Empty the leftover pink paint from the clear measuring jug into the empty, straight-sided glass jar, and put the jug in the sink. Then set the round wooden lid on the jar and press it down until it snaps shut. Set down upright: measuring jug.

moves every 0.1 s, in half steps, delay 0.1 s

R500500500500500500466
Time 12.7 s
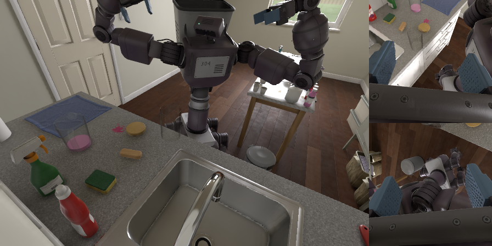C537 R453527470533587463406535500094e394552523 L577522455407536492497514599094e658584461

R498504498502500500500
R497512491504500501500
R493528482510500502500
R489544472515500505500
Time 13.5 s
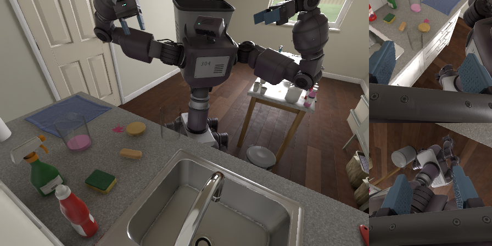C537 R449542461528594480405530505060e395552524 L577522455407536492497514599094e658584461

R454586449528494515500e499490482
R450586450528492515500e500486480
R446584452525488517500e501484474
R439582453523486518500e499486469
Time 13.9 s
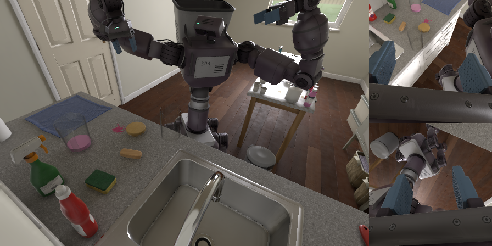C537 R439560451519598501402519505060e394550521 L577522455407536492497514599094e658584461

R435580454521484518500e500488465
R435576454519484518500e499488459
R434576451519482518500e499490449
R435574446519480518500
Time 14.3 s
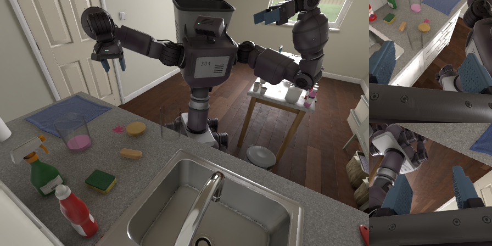C537 R426576441507598518400507496060e394547514 L577522455407536492497514599094e658584461

R435572444521480518500
R436570440521478516500
R438568438521476516500
R438566436520476514500
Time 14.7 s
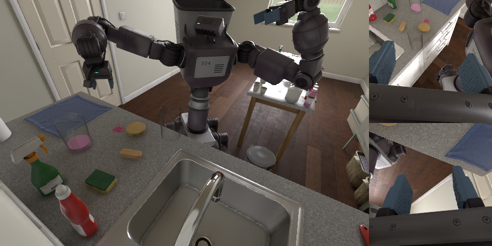C537 R413591430492594533402499482060e395545501 L577522455407536492497514599094e658584461

R439564432520476514500
R439564430520476512500
R447556436520478512500
R455548445517480509500
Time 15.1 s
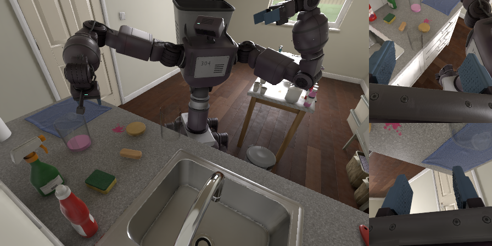C537 R400604418479587545406495465060e397548483 L577522455407536492497514599094e658584461

R469532458511484506500
R479520472507490505500
R489510484
hold
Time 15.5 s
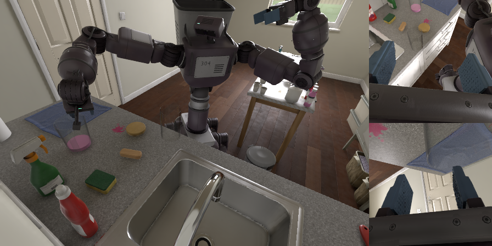C537 R394610410471582550410494456060e400552471 L577522455407536492497514599094e658584461

hold
R502500500500498500500
hold
R500500498
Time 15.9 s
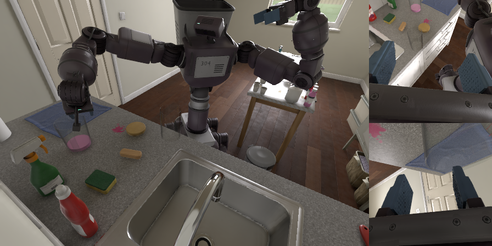C537 R394610410470582549411494455060e400552470 L577522455407536492497514599094e658584461

R498504502
R497512506
R494526509
R492536511
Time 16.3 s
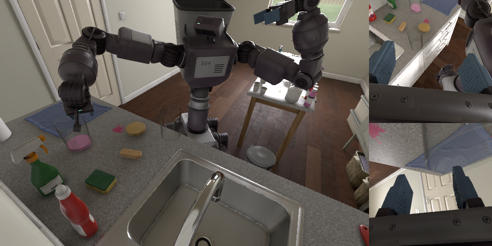C537 R393612411470582549411494455060e400552470 L577522455407536492497514599094e658584461

R489542514
R489542514
R492536513
R494530511
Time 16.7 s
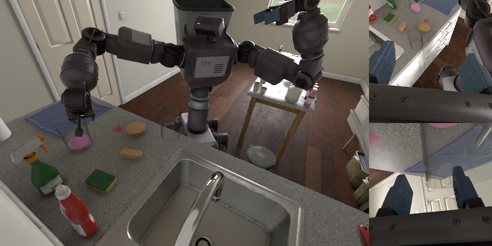C537 R391620413470581549411494455060e399553471 L577522455407536492497514599094e658584461

R497518508
hold
R500500500
hold
R500500498500500500460
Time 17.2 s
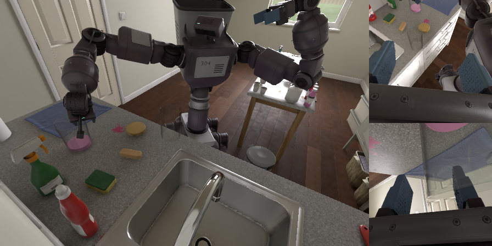C537 R391623414470582549411494455060e399554471 L577522455407536492497514599094e658584461

R500500500500500500460
R500500500500500500460
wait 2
R500500500500500500460
R500500500500500500464
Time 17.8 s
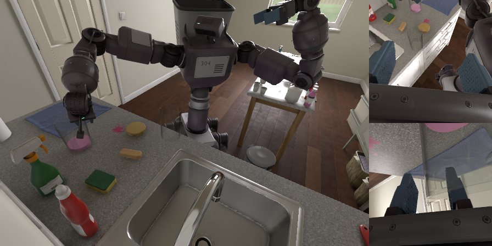C537 R391623414470582549411494455036e399554471 L577522455407536492497514599094e658584461

hold
hold
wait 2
R500496500
R500490500
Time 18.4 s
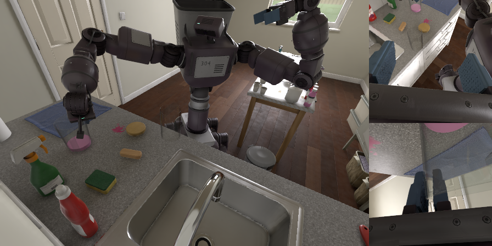C537 R391623414470582549411494455011e399554471 L577522455407536492497514599094e658584461

R500476500
R500462500
R500454500
R500452498
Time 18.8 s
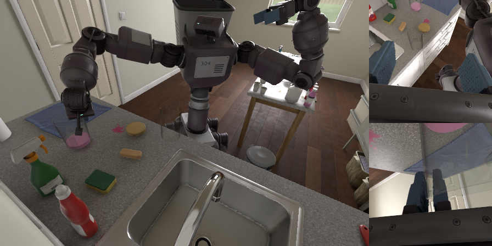C537 R391618415470582550411494455011e399553473 L577522455407536492497514599094e658584461

R500458498
R500470500
R500484500
hold
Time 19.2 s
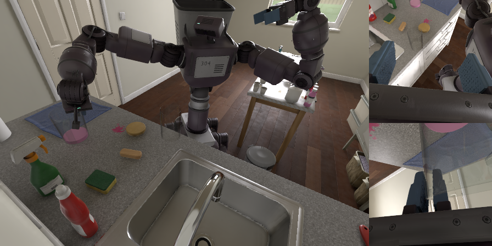C537 R391611414470582549411494455011e399551474 L577522455407536492497514599094e658584461

hold
hold
R502498500498502502500
R508496499498504502500
R519492497498508502500
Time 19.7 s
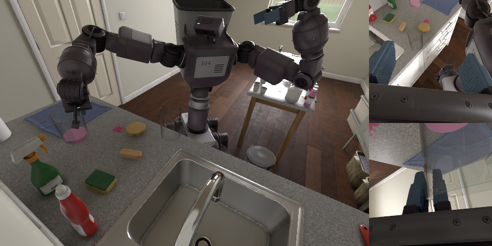C537 R391611414470582549410494456011e399551474 L577522455407536492497514599094e658584461

R538488493496514501500
R555484490494522501500
R572478484492530501500
R584474483490536500500
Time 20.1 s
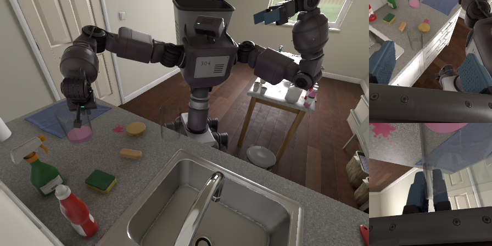C537 R399609413476583550406493467011e399551473 L577522455407536492497514599094e658584461

R591474480490538500500
R593474480488538500500
R593474480488538500500e512494478
R593476478488540500500e514490478
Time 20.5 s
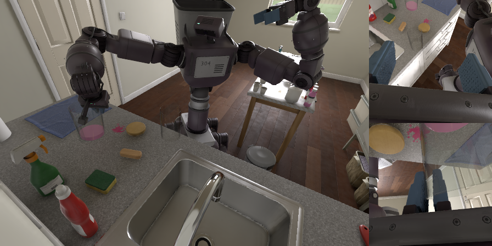C537 R418604408489587548401491494011e401552469 L577522455407536492497514599094e658584461

R594478476487540502500e515494474
R594480476487538504500
R594480474485538503500
R594482474485538505500
